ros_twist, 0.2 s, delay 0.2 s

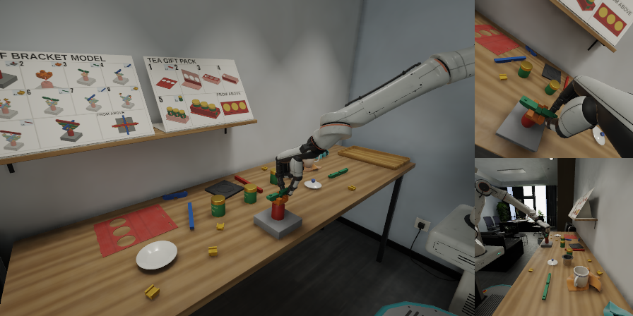R 554 423 139, 2 4 -100, 100 4 3, 1, tips 22 51 177, 23 83 179, 10 64 89, -15 61 79, -31 60 72. Base. Camera 16 998 536, 78 -52 -34, -56 -83 -1

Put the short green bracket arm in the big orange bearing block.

twist: {linear: {x: 0.000, y: 0.000, z: 0.000}, angular: {x: 0.00, y: 0.00, z: 0.00}}
gripper: {position: 0.000}
thumb: {thumb_x: 0.000, thumb_y: 0.000, thumb_z: 0.000}
index: {index_x: 0.000, index_y: 0.000, index_z: 0.000}
middle: {middle_x: 0.000, middle_y: 0.000, middle_z: 0.000}
ring: {ring_x: 0.000, ring_y: 0.000, ring_z: 0.000}
little: {little_x: 0.000, little_y: 0.000, little_z: 0.000}
cmd_vel: {linear: {x: 0.000, y: 0.000}, angular: {z: 0.00}}
